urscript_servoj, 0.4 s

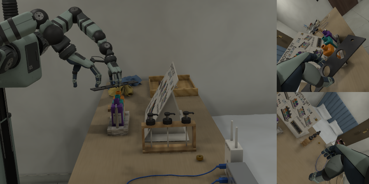R joints 150 73 54 110 73 -6 -60, 467 -366 307, -1 1 -100, 99 12 -1, 65, tips 13 1 104, 18 78 105, 3 78 105, -10 78 102. L joints 139 51 23 118 18 -9 -79, 461 211 163, 0 0 -100, -63 78 0, 44, tips 13 -11 105, 20 -67 106, 5 -67 105, -8 -36 47. Torso joints 751. Base. Camera 798 -1595 603, -11 96 -26, 99 11 -5
servoj([2.6239, 1.2778, 0.9464, 1.9153, 1.2780, -0.1054, -1.0542]) # right
rq_move(51) # right
set_thumb([0.013, 0.001, 0.104]) # right
set_index([0.018, 0.078, 0.105]) # right
set_middle([0.003, 0.078, 0.105]) # right
set_ring([-0.010, 0.078, 0.102]) # right
servoj([2.4224, 0.8967, 0.4041, 2.0657, 0.3088, -0.1596, -1.3839]) # left
rq_move(117) # left
set_thumb([0.013, -0.011, 0.105]) # left
set_index([0.020, -0.067, 0.106]) # left
set_middle([0.005, -0.067, 0.105]) # left
set_ring([-0.008, -0.036, 0.047]) # left
set_torso([0.751])
set_base([0.000, 0.000, 0.0000])

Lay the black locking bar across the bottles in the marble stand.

servoj([2.6259, 1.2800, 0.9470, 1.9168, 1.2795, -0.1052, -1.0544]) # right
rq_move(50) # right
set_index([0.018, 0.077, 0.105]) # right
servoj([2.3625, 0.4809, 0.6498, 2.1476, 0.5299, 0.2491, -0.4469]) # left
rq_move(162) # left
set_thumb([0.013, -0.021, 0.104]) # left
set_index([0.020, -0.062, 0.105]) # left
set_middle([0.005, -0.061, 0.104]) # left
